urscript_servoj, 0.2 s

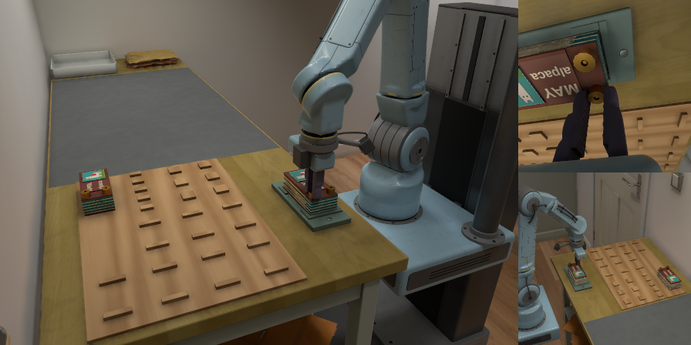R joints -15 3 9 133 -14 50 11, 346 127 846, 1 0 -100, -2 100 0, 15. Torso joints 334. Camera 714 749 1247, -34 -83 -45, -92 38 -1
servoj([-0.2628, 0.0603, 0.1645, 2.3289, -0.2508, 0.8726, 0.1978])
rq_move(201)
set_torso([0.334])

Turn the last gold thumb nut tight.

servoj([-0.2680, 0.0572, 0.1560, 2.3322, -0.2405, 0.8643, 0.3385])
rq_move(255)
